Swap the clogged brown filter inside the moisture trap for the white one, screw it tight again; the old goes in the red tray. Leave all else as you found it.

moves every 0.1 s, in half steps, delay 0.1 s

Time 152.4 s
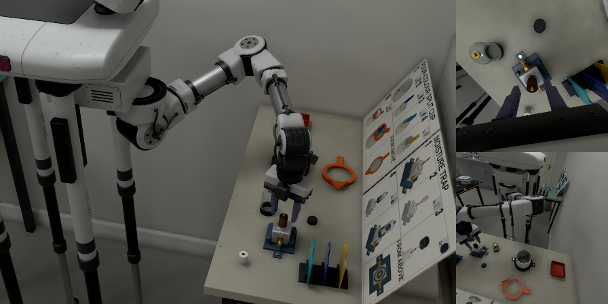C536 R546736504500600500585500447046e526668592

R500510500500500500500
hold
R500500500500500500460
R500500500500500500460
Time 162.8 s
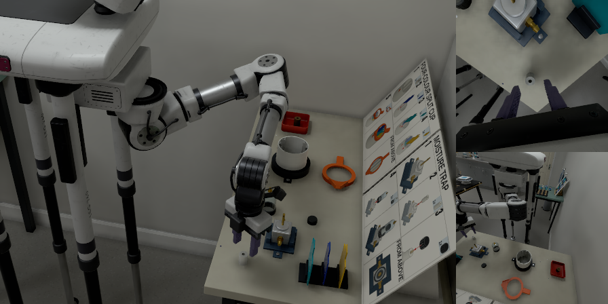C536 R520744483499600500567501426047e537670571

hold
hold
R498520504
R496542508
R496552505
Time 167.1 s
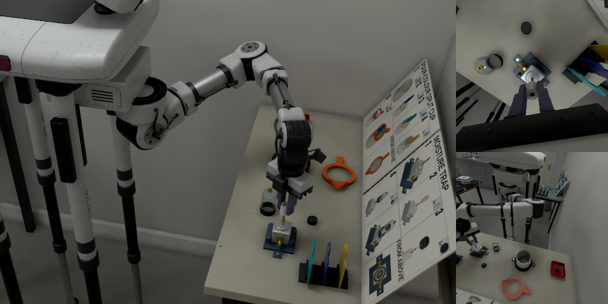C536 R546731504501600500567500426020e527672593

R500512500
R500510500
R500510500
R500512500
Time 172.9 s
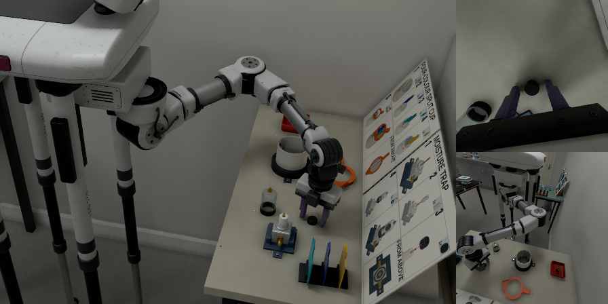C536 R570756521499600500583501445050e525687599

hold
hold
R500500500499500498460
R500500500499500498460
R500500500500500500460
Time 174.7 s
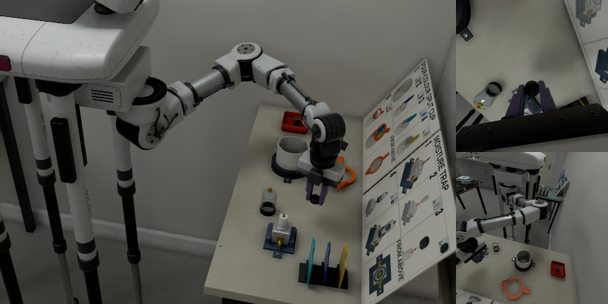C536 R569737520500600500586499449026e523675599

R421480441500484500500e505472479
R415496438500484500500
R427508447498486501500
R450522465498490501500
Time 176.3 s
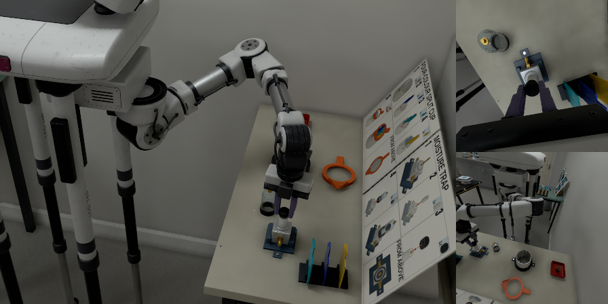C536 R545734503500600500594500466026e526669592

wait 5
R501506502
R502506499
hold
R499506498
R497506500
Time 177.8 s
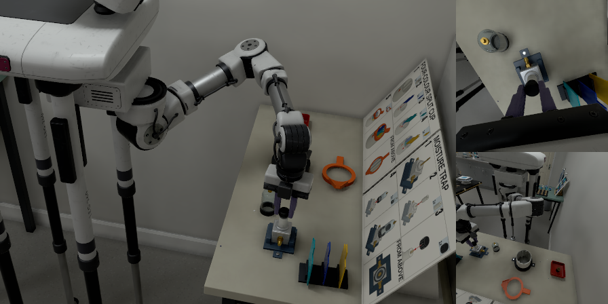C536 R545734503501600500594499466026e526669592

R501506502
R498504501
R497502500
R497504500
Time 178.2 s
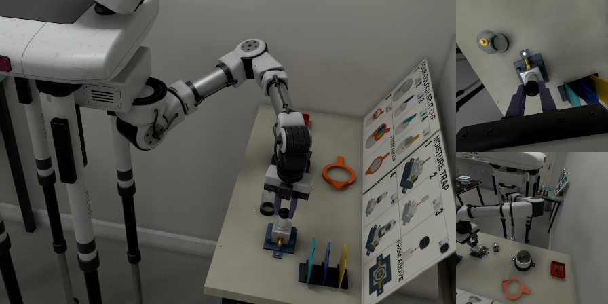C536 R546735504500600500594500466026e526670592

R498506501
R500508500
R500510500498502501500
hold
R500508500
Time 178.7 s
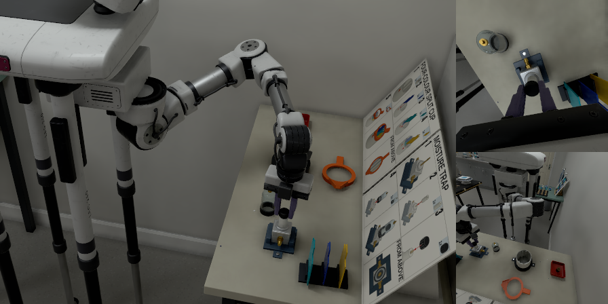C536 R546735504500600500594500466026e526670592

hold
R500506500
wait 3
R499506498
hold
R498506501
hold
hold
R500506503
hold
R502506503
R503506500
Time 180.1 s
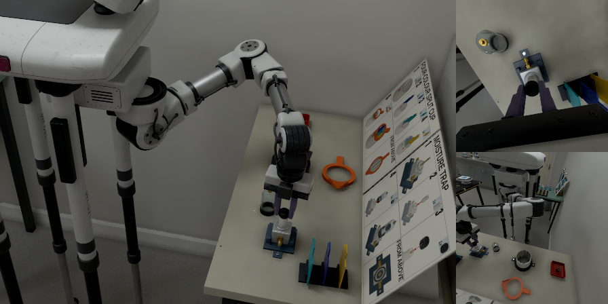C536 R546735504500600499594500465025e526671593

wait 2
R504508499
R503506498
R502506496
hold
R500506497
R499506496
R496506495
hold
R496506498
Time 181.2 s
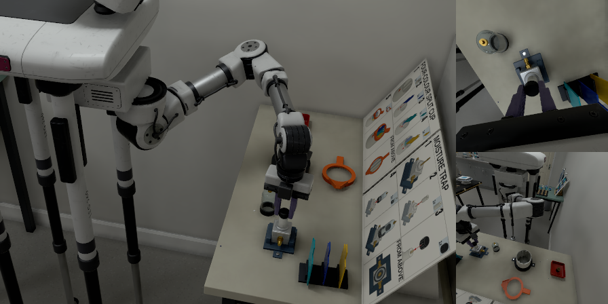C536 R546735504500600500594500466025e526671592

R494506499
hold
R493506500
R494506502
R494506505
hold
R496506505
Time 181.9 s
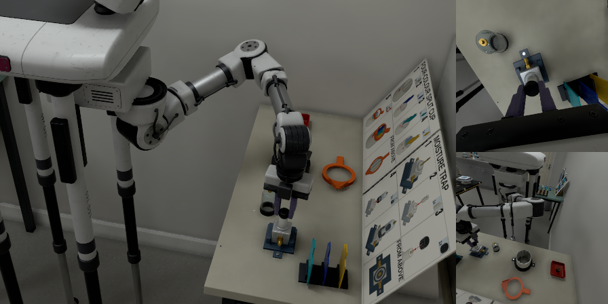C536 R546735504501600499594499465025e526671593

R500500500500500500500
hold
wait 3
R500500503500522500500
R498500501503550500500
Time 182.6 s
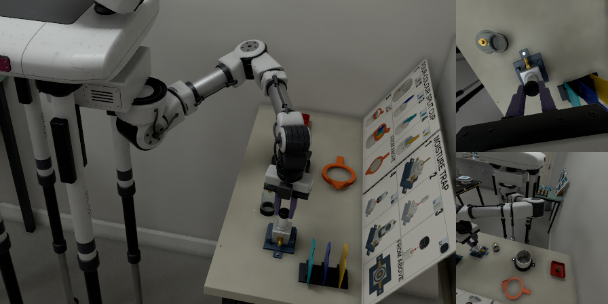C536 R546735504500600499594499465025e526671593

R498500501503580500500
R498502501501602502500e507524500
R498502501501612502500
R498502501501616502500
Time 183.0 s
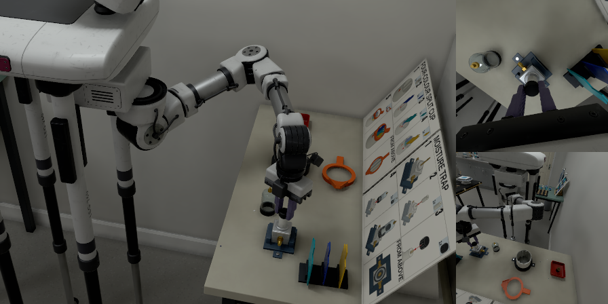C536 R546735504500600500565499424025e527675593

R498502501501616502500e506526501
R498502501501616502500
R498502501501614502500
R498502501501614502500e506524495
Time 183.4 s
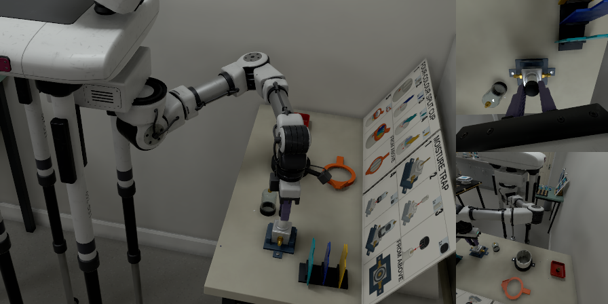C536 R546735504501600499487499401025e528681593

R498502501501616502500
R498502501501616502500e505520496
R498502501501614502500
R498502501501614502500e503520500
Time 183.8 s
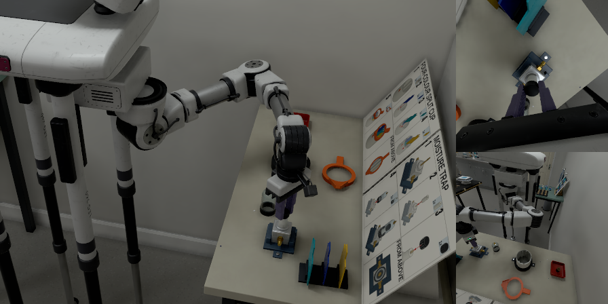C536 R546735504500600499418500442025e530686593

R498502501501616502500
R498502501501616502500e503518498
R498502501501616502500e502506499
R498502501501616502500e498484501
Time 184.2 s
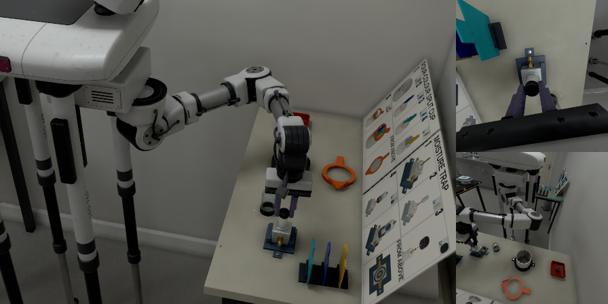C536 R546735504500600499402501521025e530690592

R500502503501614502500e498488501
R500502503501614502500e500500500
R498502501501616502500
R498502501501616502500e504516495
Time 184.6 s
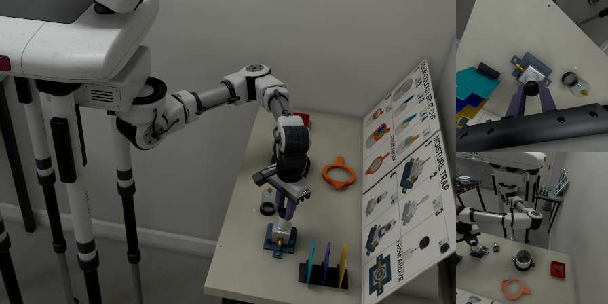C536 R546735504501600499449501586025e530689593

R498502501501616502500e498486501
R498500501501614502500e497476502
R500500503501614502500
R498498501501612502500e504512495
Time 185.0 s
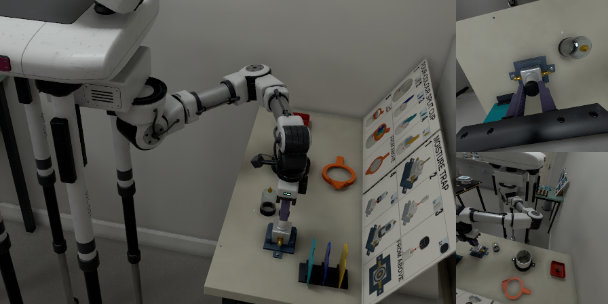C536 R546735504500600499529501596025e530688593

R498496501501592502500
R498496501500568500500
R498496501500536500500
R498496501500514500500
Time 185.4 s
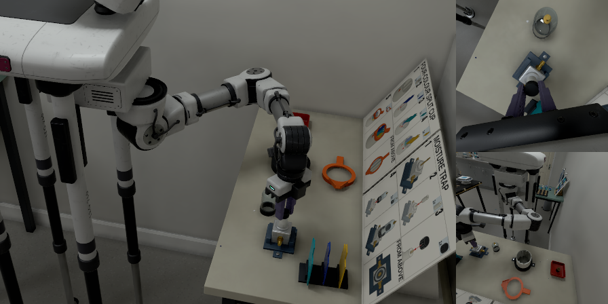C536 R546735504500600499582500558025e530691592

hold
hold
R500496503501498502514
R498498504501492502500
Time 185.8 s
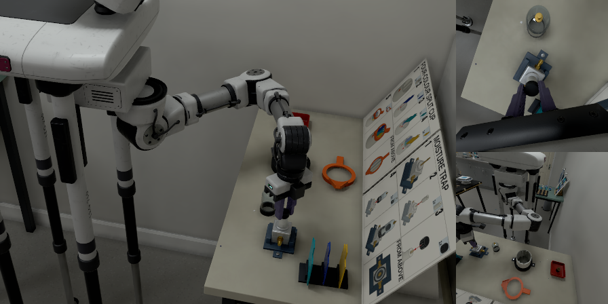C536 R546735504500600499585500552025e530692592

R498498504502474499500e498488501
R497498502502450499500
R498498501500420500500e496482505
R502500499500398500500
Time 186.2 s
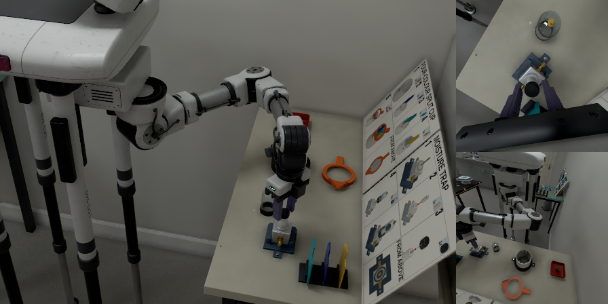C536 R545734504500600500570500571039e530690592

R502500499500388500500e497478502
R500500500500386500500
R500500500500384497500e495476504
R500500500500384497500
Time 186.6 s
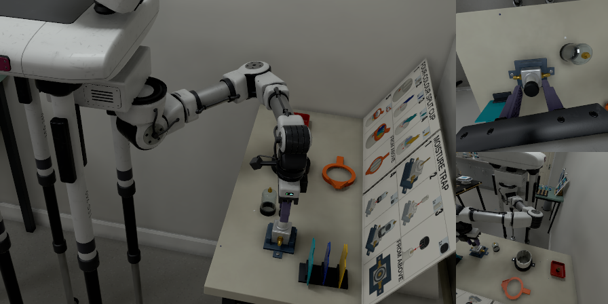C536 R545734504500600500497500600039e530687593

R500498500500386500500e496476501
R500498500500386500500e496474501
R500500500500386500500e494470502
R500502500500386500500
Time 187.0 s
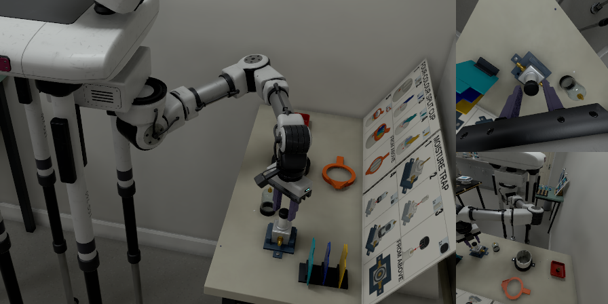C536 R545734504500600500425500566039e529681593

R500500500499384498500e493472500
R500500500500384497500
R500500500502386499500e493466497
R500500500500386500500
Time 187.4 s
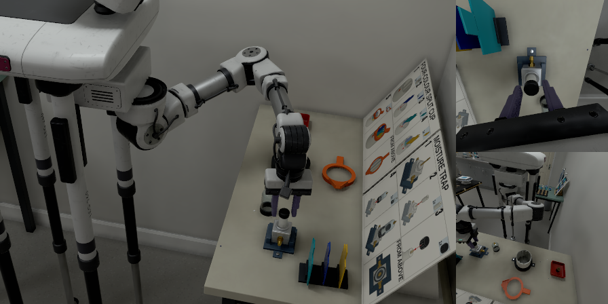C536 R545735504501600500401501489039e527676593

R500498500500386500500e490466497
R500500500500384500500
R500500500499384498500e489464495
R500500500499386498500e497492500
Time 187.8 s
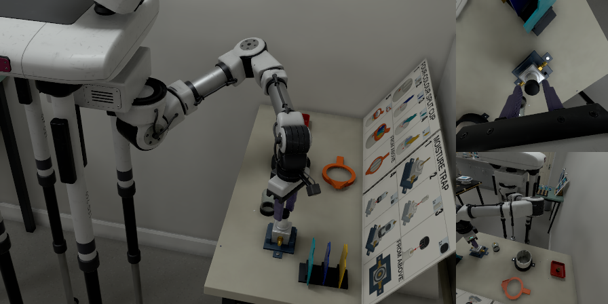C536 R545735504500600500441500419039e526669592

R500500500500386500500
R500500500500386500500e500500500
R500500500500386500500e501506502
R499500498499384498500
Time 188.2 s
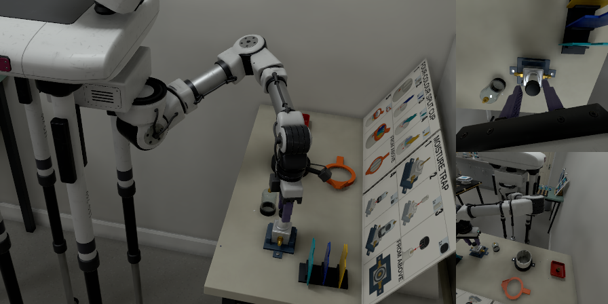C536 R545734504500600500518500402039e525667592

R500500500499384498500e500504503
R500500500502390499461e503506500
R500500500500408500500
R500500500500436500500
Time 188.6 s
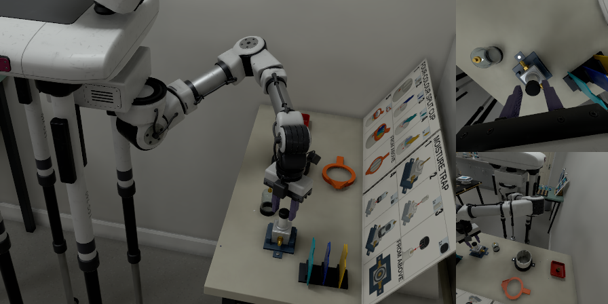C536 R545735504500600500583500445039e525668592

R500500500500486500500
R500500500500534500500
R498500501500578500500e505522504
R498500501501604502500
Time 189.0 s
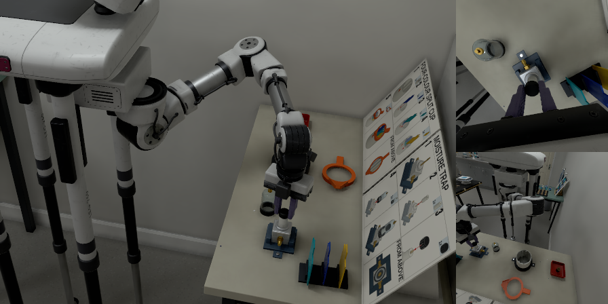C536 R546734504501600500584499446026e526668592

R498500501501614502500e510532503
R498500501501616502500
R497500502501618502500e507530503
R497502502501618502500
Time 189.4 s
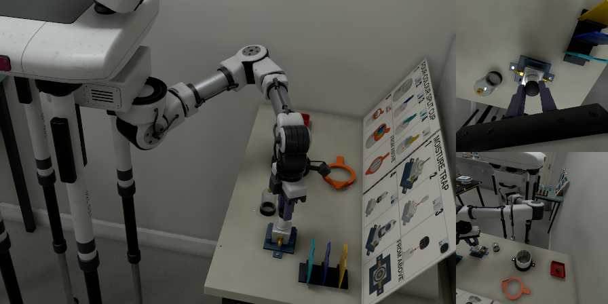C536 R546734504501600500519499402026e527675593

R497502502501618502500e506526498
R497502502502616503500
R497502502502616503500
R497502502501618502500e504522499
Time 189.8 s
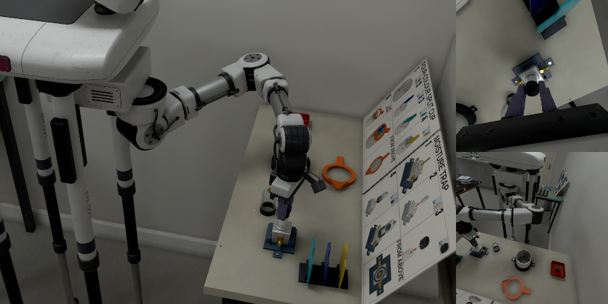C536 R546734504500600499441500419026e528680593

R498502504501618502500
R498502504501618502500
R498502504501618502500e505526496
R498502504501616502500
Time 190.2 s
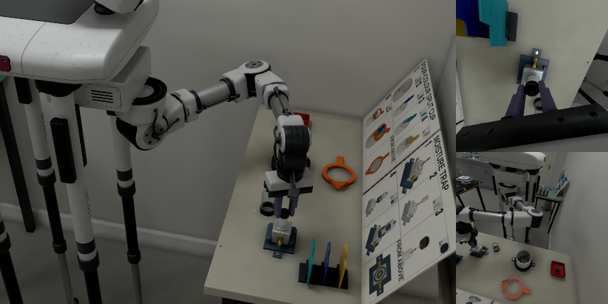C536 R546734504500600499401500489026e529686593

R498502504501616502500e502514499
R498502504501618502500
R498502504501618502500e502508496
R500502503503618500500e498484504
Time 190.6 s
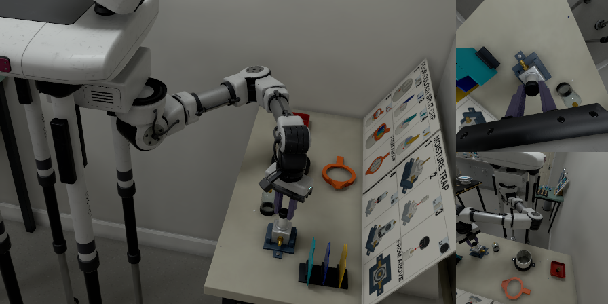C536 R546734504500600499425501566026e530690592

R500502503501616502500e499484498
R500502503501616502500
R500502503501618502500e504516495
R500502503503618500500
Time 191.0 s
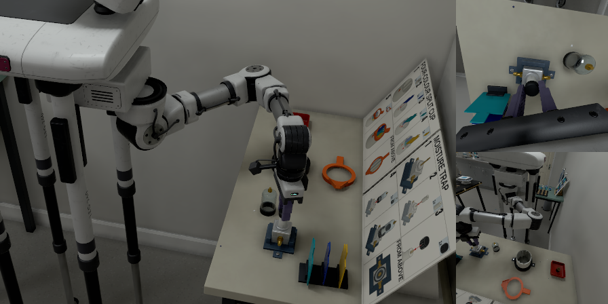C536 R546735504500600499497501600026e530689593

R500502503503618500500e498484501
R500502503501612502500e497476500
R500502503501592502500
R500502503501568502500
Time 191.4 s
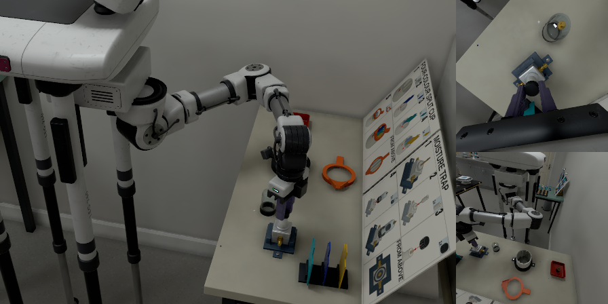C536 R546735504500600499570500571026e530688593

R498502501501538502500
hold
R498502501500504500500
hold
